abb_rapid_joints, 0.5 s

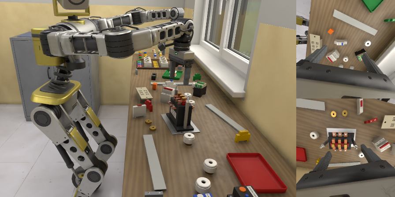R joints 96 26 -86 75 93 -98 16, 526 -134 199, -1 0 -100, -54 84 0, 92. L joints 104 44 -94 83 99 -97 -33, 505 249 225, 0 0 -100, 95 31 0, 110. Torso joints 366. Base. Camera 480 -1080 502, -8 92 -39, 99 10 3
T_ROB_R: MoveAbsJ [95.6,26.2,-86.0,74.6,93.4,-97.8,16.2], vmax, fine, tool0;
T_ROB_R: g_MoveTo 91.7;
T_ROB_L: MoveAbsJ [104.0,43.8,-93.6,82.7,99.2,-97.5,-32.6], vmax, fine, tool0;
T_ROB_L: g_MoveTo 110.0;
Set_torso [365.8];
Set_base [0.0,0.0,0.0];

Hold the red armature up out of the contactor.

T_ROB_R: MoveAbsJ [93.4,27.7,-87.7,71.8,91.7,-94.5,25.9], vmax, fine, tool0;
T_ROB_L: MoveAbsJ [103.7,43.8,-93.7,82.8,99.1,-97.2,-32.6], vmax, fine, tool0;
Set_torso [368.4];
Set_base [0.0,-0.1,0.0];
